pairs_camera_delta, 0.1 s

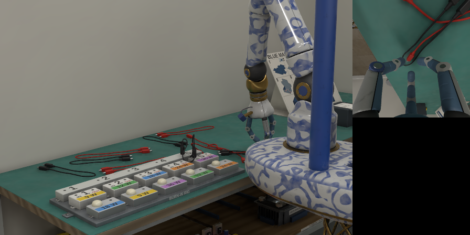R 304 73 1937, 17 92 36, -16 -33 93, 31, tips 0 -23 147, 20 11 147, -20 12 147. Base. Camera 599, -2 -97 -24

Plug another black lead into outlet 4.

position x=-4 y=-36 z=-7 rotation rx=+0.1 ry=+9.5 rz=+8.3 grip=-1 thumb thumb_x=+0 thumb_y=+1 thumb_z=+0 index index_x=+0 index_y=+0 index_z=+0 middle middle_x=+0 middle_y=+0 middle_z=+0 | base forward=+0 left=+0 turn_left=+0.0
